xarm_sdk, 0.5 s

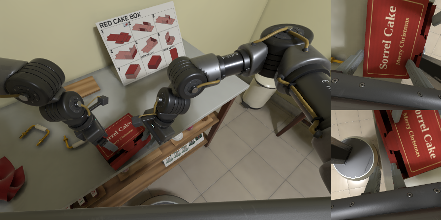R 361 52 70, -14 42 -90, 81 57 13, 24. L 377 197 73, 4 -23 -97, -79 -61 11, 96. Base. Camera 122 -3 589, 59 -2 -81, -4 -100 0
right.set_servo_cartesian([360.7, 52.3, 70.0, 171.7, -24.8, 128.4])
right.set_gripper_position(186)
left.set_servo_cartesian([377.5, 197.3, 72.7, 173.4, -11.8, -51.1])
left.set_gripper_position(742)
base.move(0.0, 0.0, 0.0)

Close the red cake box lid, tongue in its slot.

right.set_servo_cartesian([362.3, 53.8, 66.1, 171.9, -24.9, 128.2])
right.set_gripper_position(194)
left.set_servo_cartesian([375.1, 193.3, 67.5, 177.1, -12.2, -51.6])
left.set_gripper_position(736)
base.move(-0.1, 0.0, 0.0)
